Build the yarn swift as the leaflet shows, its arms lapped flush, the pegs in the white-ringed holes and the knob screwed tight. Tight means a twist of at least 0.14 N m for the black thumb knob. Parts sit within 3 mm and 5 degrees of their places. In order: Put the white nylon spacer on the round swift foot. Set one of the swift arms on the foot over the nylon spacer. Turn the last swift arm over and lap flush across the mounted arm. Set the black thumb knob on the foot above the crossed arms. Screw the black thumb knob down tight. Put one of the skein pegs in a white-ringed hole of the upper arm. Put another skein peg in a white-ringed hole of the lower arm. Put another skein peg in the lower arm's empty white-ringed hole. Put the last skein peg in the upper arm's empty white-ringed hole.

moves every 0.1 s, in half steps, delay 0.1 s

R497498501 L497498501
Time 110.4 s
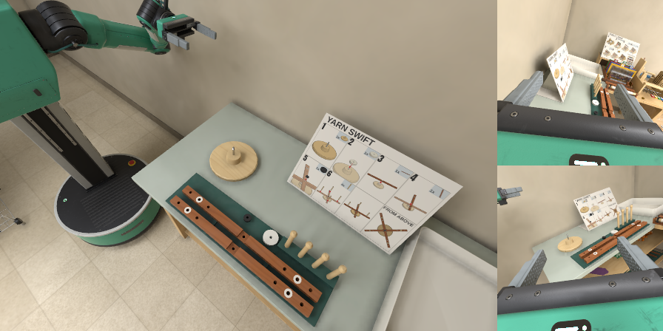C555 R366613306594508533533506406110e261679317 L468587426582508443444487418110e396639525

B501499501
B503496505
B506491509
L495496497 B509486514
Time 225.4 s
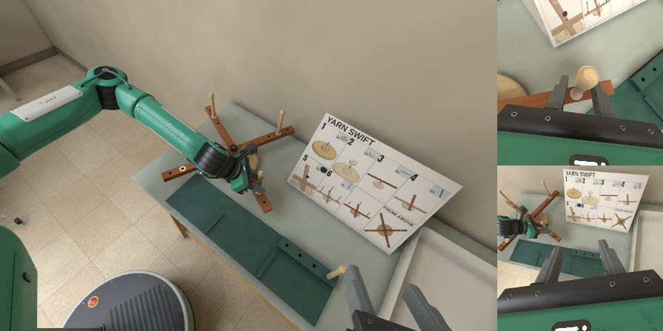C555 R543572261523564573595500470056e514615174 L518661345568573508511500401036e402605390

hold
L483482498
L466466496e481480510
L456454493e475472514
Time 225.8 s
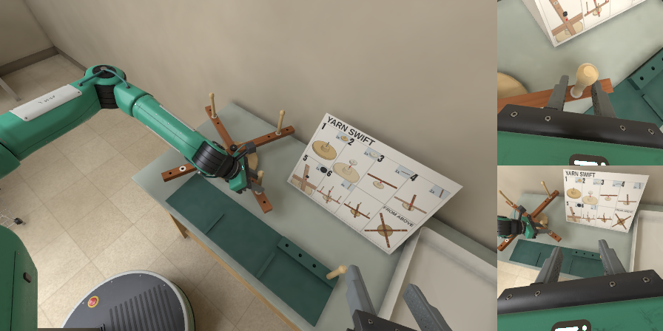C555 R543572261523564573595500470056e514615174 L515658345568573508511500401036e400603391

L455452488
L461458475
L476466456500502500500
L497484431500504500500
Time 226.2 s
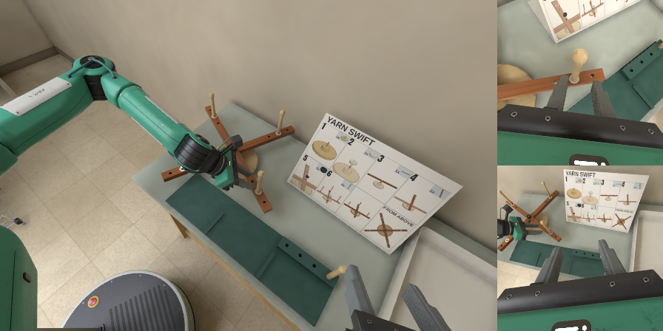C555 R543572261523564573595500470056e514615174 L507650341568573507511500401036e396599393

L517498410499506502500e568506470
L535510399501508503500e584508460
L547518401502508501500e592512449
L556524405499508502500e591518441
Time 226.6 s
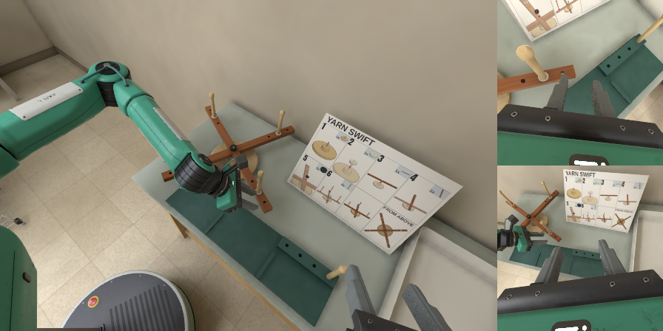C555 R543572261523564573595500470056e514615174 L512651322568574504506500400036e408600388

L560524410499508502500e587520437
L564524416500508500500e579522435
L569528419500510500500e578520428
L575530424500510500500e573518425
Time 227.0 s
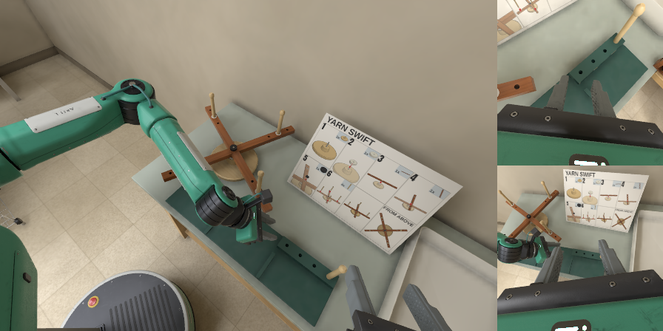C555 R543572260523564573595500470056e514615174 L526657302567574500500500400036e426603374

L579530431500510500500
L582530437500508500500
L588530444500508500500
L588532456500506500500
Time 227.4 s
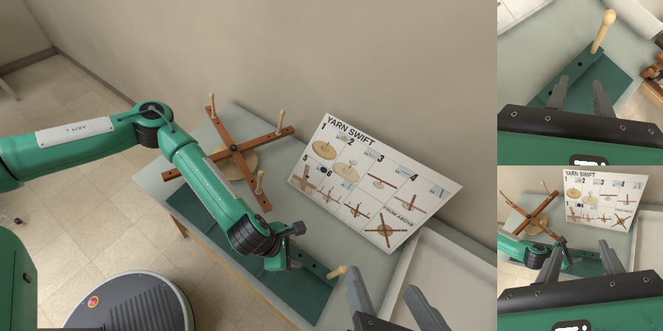C555 R543572260523564573595500470056e514615174 L543664287566575496494500400036e440607358

L584530469500504500500
L565524484
L546518494499502497500
L521508502
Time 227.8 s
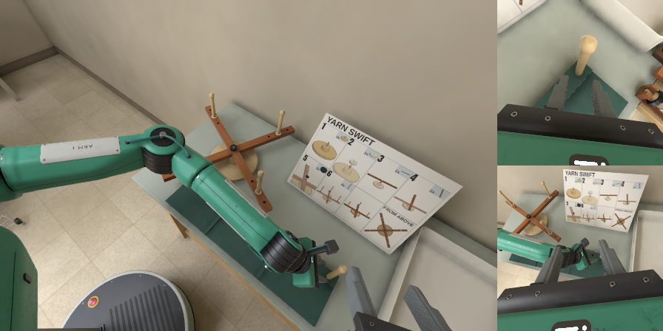C555 R543572260523564573595500470056e514615174 L560670280565576494491500400036e450612340

L504500505
hold
L497498501500500500500
hold
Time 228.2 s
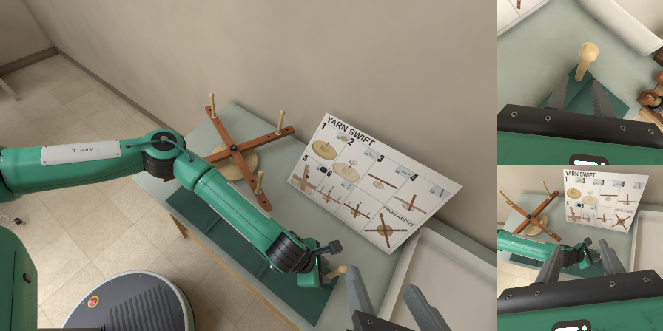C555 R543572260523564573595500470056e514615174 L562671281566575494491500400036e450613338

hold
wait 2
L496496503
hold
hold
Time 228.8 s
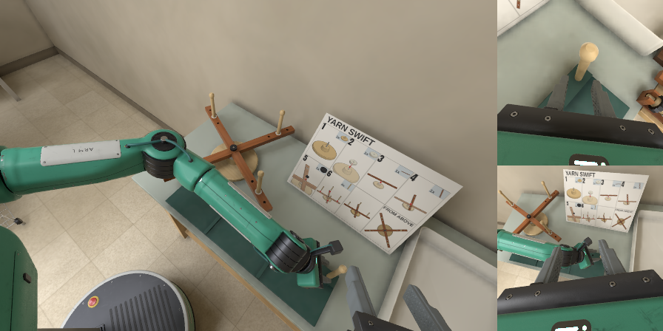C555 R543572260523564573595500470056e514615174 L562671281566575494491500400036e450613338

hold
L509502500
L523508499
L529510497
L528510499
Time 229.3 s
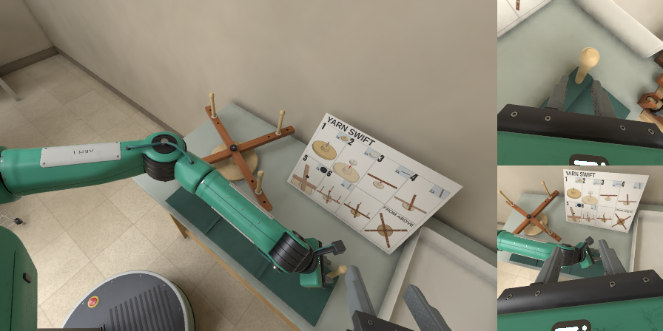C555 R543572260523564573595500470056e514615174 L565672281565575494490500400036e451613335

L523508499
L517506498
L509502500
hold
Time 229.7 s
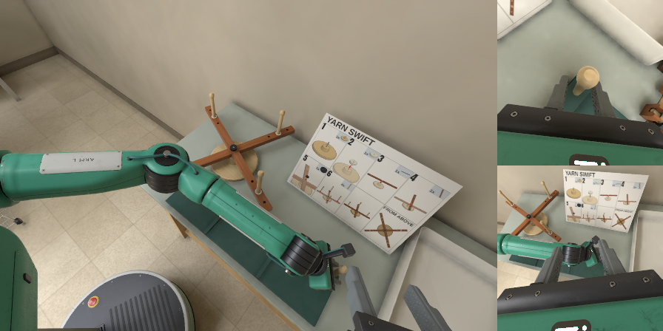C555 R543572260523564573595500470056e514615174 L570674280565575494490500400036e453615328

L496496503
L495496502500500500464
hold
L497498501
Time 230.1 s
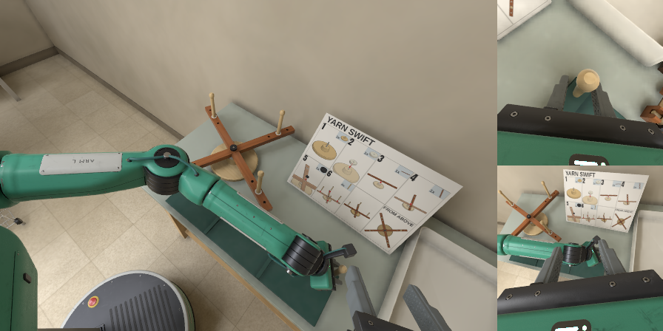C555 R543572260523564573595500470056e514615174 L571675280565575494490500400028e454615328

hold
hold
hold
L497476501
L496454503
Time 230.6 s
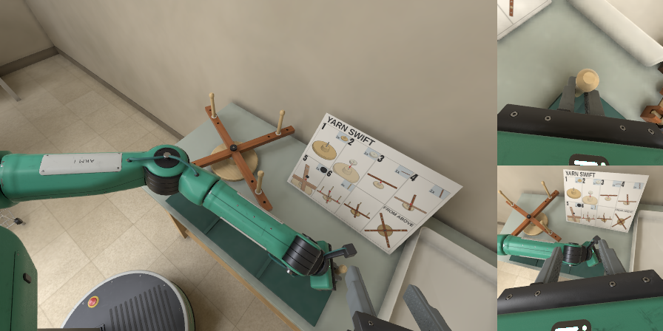C555 R543572260523564573595500470056e514615174 L571675280565575494491500400014e454615327

L490440506
L480442512e495466531
L458444530
L436452546
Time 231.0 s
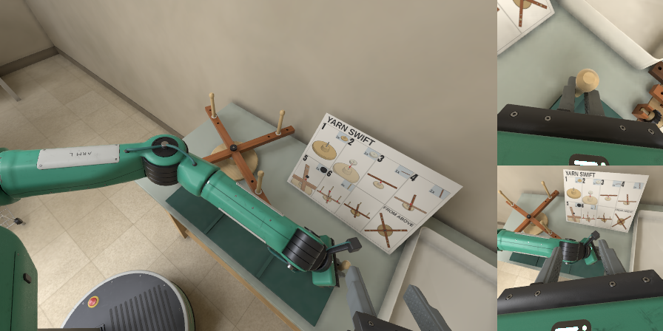C555 R543572260523564573595500470056e514615174 L569664281566575494491500400014e453609333

L420464555499502502500
L414472557499504502500
L410480557500504500500
L406484555500504500500
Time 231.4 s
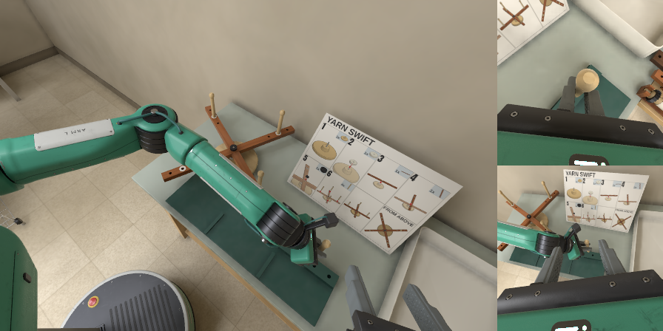C555 R543572261523564573595500470056e514615174 L554656292565575493489500401014e444603353

L404486554e433490580
L405488552499504502500e433484573
L405490552
L405492552499504502500
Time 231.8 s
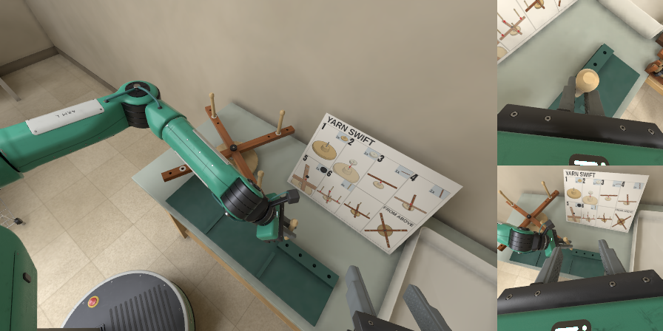C555 R543572260523564573595500470056e514615174 L535653304566575491487500401014e429601372

L403492551500504500500
L403494549500504500500e414494557
L403494549499504502500e409490554
L402494546499504502500e408488547
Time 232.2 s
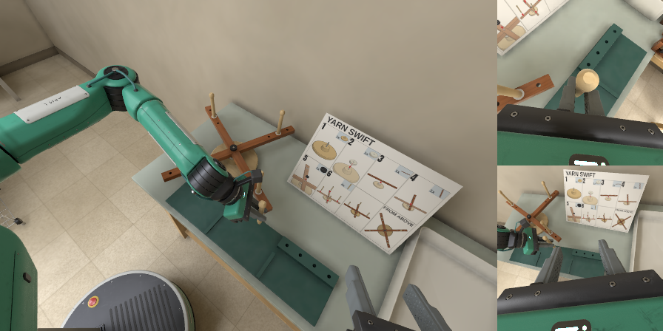C555 R543572260523564573595500470056e514615174 L515651315565575490484500401014e411600385

L402496546502504501500
L402496546502504501500
L402496546499504502500
L402496546499504502500
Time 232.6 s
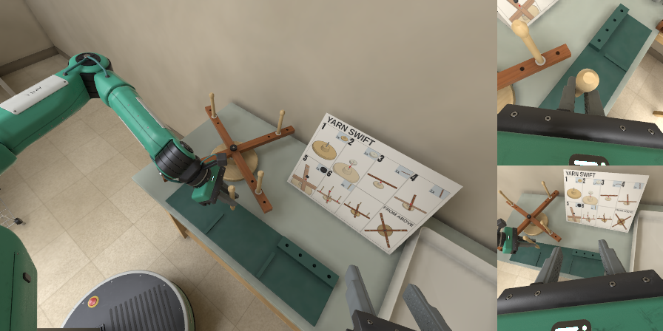C555 R543572261523564573595500470056e514615174 L494650325565575488482501402014e390598395

L403498544500504500500e387488518
L401500543500504500500
L403498544500504500500
L402500546499504502500
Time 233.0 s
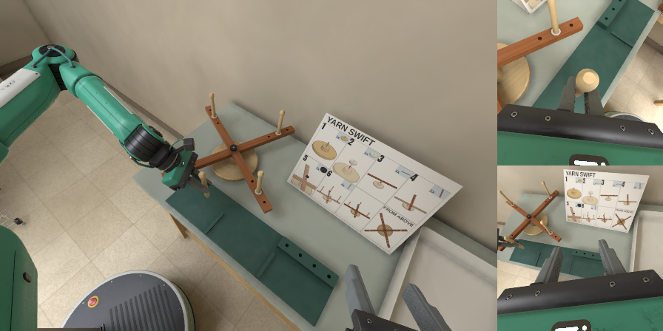C555 R543572261523564573595500470056e514615174 L471650337565575486479500402014e357595400

L404502547
L409504550500502500500
L424506551500502500500
L444510552
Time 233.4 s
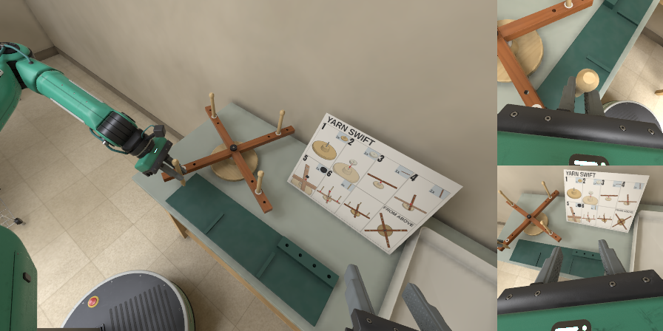C555 R543572261523564573595500470056e514615174 L453650346564575485477500403014e336594397

L471514548
L492514537
L502506519
L501500507
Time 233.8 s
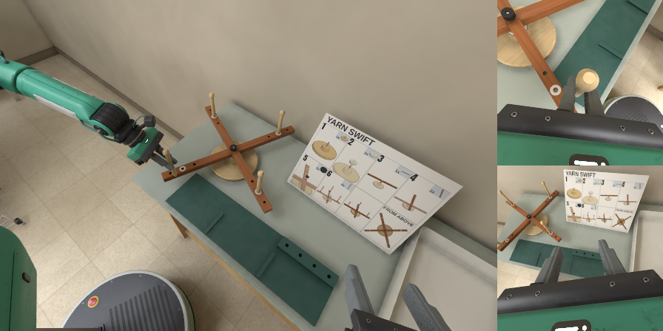C555 R543572261523564573595500470056e514615174 L446653357564575484477500403014e323594393

L498498499
hold
hold
hold
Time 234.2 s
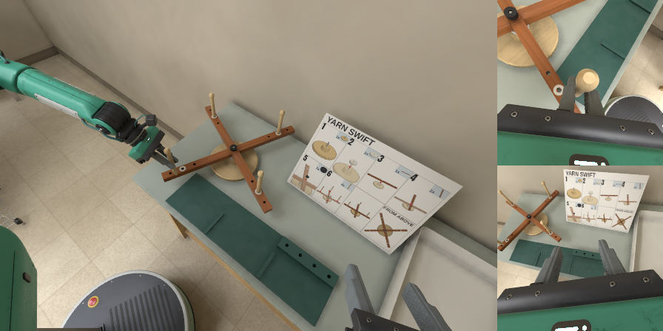C555 R543572261523564573595500470056e514615174 L446653358564575485477500403014e323594393

L500498496
L501498494
hold
hold
hold
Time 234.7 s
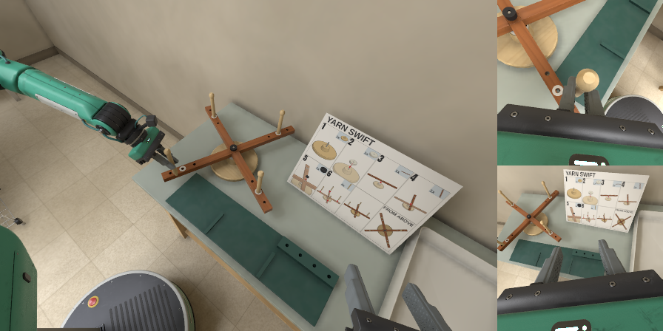C555 R543572261523564573595500470056e514615174 L446653357564575485477500403014e323594393

L505502521
L511504540
L512504542
L511504535
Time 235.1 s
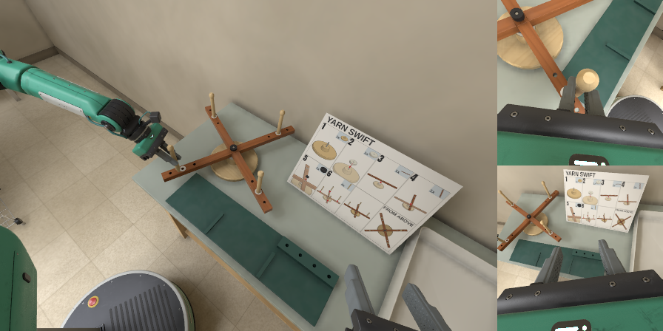C555 R543572261523564573595500470056e514615174 L448654363564575484477500403014e324594393

L505508521
L500510504
L498516499
L499520497
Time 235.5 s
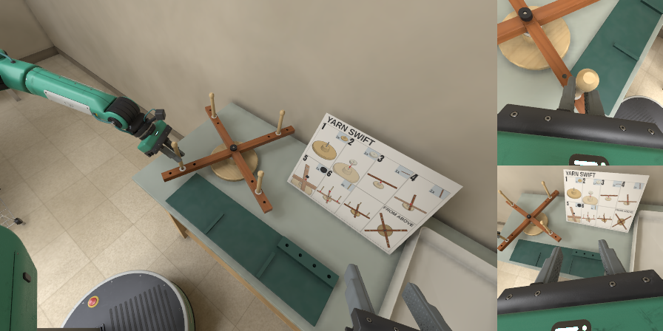C555 R543572261523564573595500470056e514615174 L449657367564575485477500403014e325594393

L499520497
L498516499
L498508499
hold
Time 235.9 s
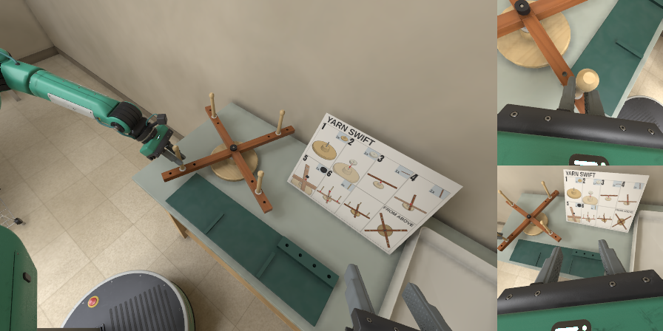C555 R543572261523564573595500470056e514615174 L449661367564575485477500403014e325595394

hold
L499498497500502500522
hold
hold
hold
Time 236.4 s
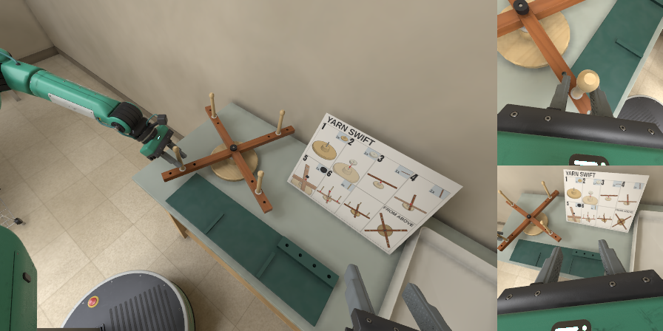C555 R543572261523564573595500470056e514615174 L449661366564575484476500403036e326595394

hold
hold
L484480501
L469462504
L461450507
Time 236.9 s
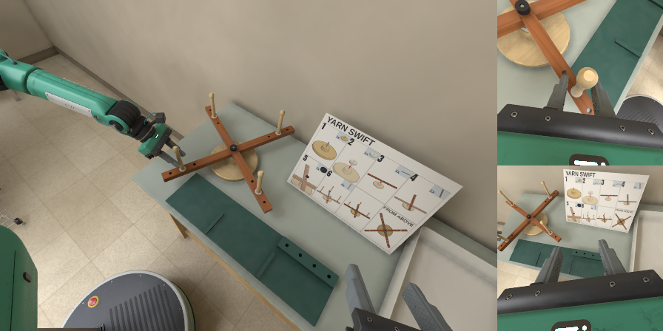C555 R543572261523564573595500470056e514615174 L447658367564575484476500403036e324594393

L458442507
L462422507
L468404506
L473396504
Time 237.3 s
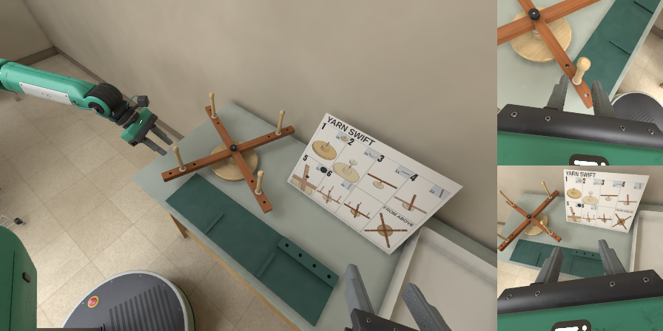C555 R543572261523564573595500470056e514615174 L439644369564575484476500403036e312592388

Re499502502 L476396503e478508486
L478414502
L484438501
L489468499
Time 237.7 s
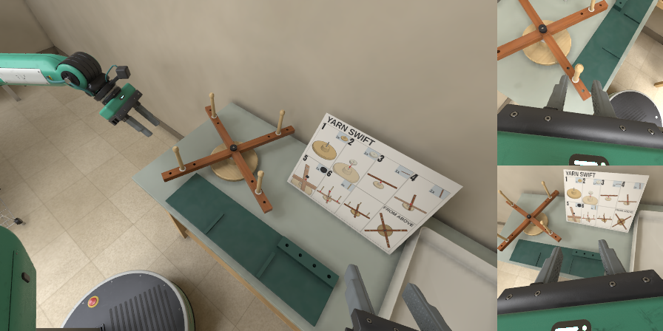C555 R543572261523564573595500470056e514615174 L434624370564575484476500403036e306593384

hold
hold
hold
hold
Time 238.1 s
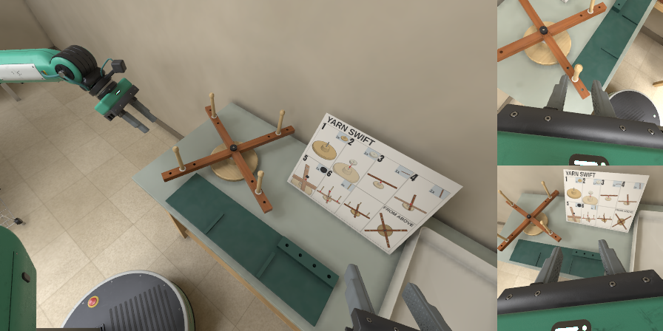C555 R543572261523564573595500470056e514615174 L433622370564576484476500403036e305593384

hold
hold
hold
L498498499
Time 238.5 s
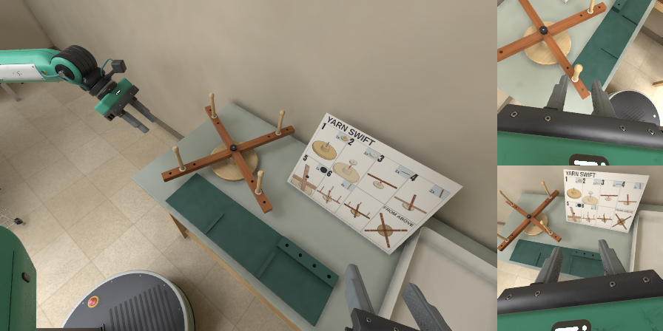C555 R543572261523564573595500470056e514615174 L433622370564576484476500403036e305593384

hold
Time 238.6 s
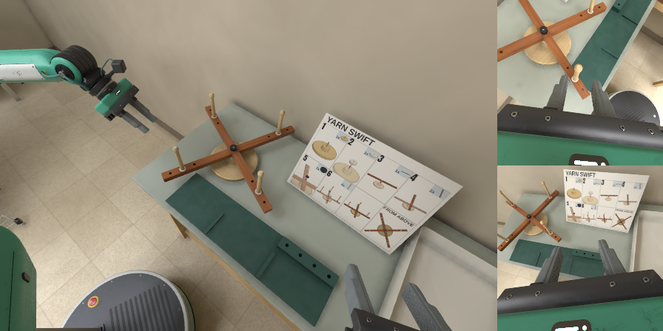C555 R543572261523564573595500470056e514615174 L433622370564576484476500403036e305593384

hold
hold
L499498497
done
